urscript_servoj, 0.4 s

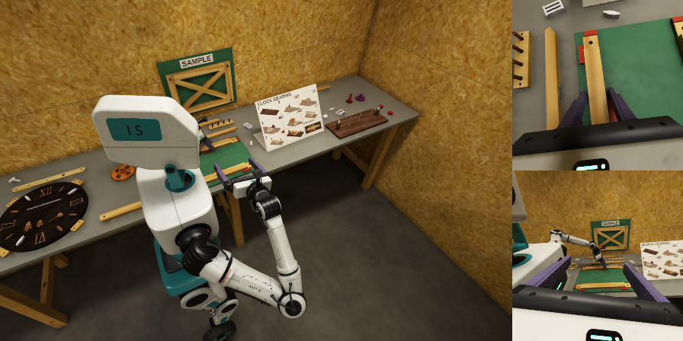R joints 55 41 -21 139 -70 57 10, 269 13 387, -4 99 -16, 98 0 -21, 128. L joints 72 119 -93 116 -88 44 -5, 311 561 28, 43 0 -90, 1 -100 0, 54. Torso joints 382. Base. Camera 70 -632 1063, 28 63 -73, 90 -43 -3
servoj([0.9580, 0.7116, -0.3725, 2.4244, -1.2233, 0.9958, 0.1705]) # right
rq_move(0) # right
servoj([1.2621, 2.0843, -1.6269, 2.0191, -1.5346, 0.7662, -0.0812]) # left
rq_move(147) # left
set_torso([0.382])
set_base([0.000, 0.000, 0.0000])

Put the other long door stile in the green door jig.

servoj([0.9601, 0.7103, -0.3749, 2.4231, -1.2249, 0.9959, 0.1716]) # right
servoj([1.2715, 2.1235, -1.4678, 2.0025, -1.4290, 0.9231, -0.1374]) # left
